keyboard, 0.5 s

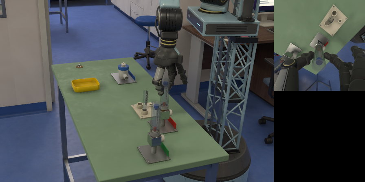R 130 612 1333, 0 100 0, 59 0 81, 28, tips 0 -28 175, 30 106 170, 0 23 177, -30 108 170. Camera 791, 1 43 90, 100 -3 0

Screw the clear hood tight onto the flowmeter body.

> s1 e38 x14 index 0 -7 4 ring 0 -7 4
